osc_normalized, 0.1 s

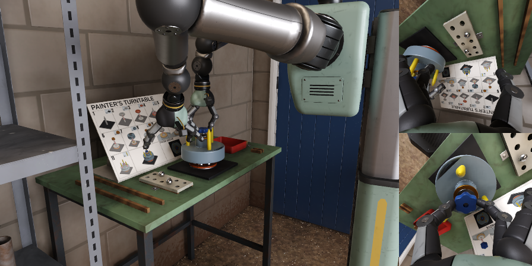R 479 -76 160, 0 0 -100, 71 70 0, 37, tips 0 -27 145, 23 102 129, 0 28 147, -23 103 129. L 483 171 169, 36 -38 -85, 67 74 -4, 122, tips 0 71 145, 23 -102 129, 0 -69 147, -23 -102 129. Base. Camera -15 979 425, 42 -87 -24, -90 -43 -1

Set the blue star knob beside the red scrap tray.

[0.000, 0.000, 0.000, 0.006, 0.003, 0.232, 0.69, 0.000, 0.062, -0.024, 0.000, -0.015, 0.014, 0.000, -0.088, -0.044, 0.000, -0.016, 0.013, 0.000, 0.000, 0.000, 0.000, 0.000, 0.000, -0.94, 0.000, 0.000, 0.000, 0.000, 0.000, 0.000, 0.000, 0.000, 0.000, 0.000, 0.000, 0.000, 0.000, 0.000, 0.000]
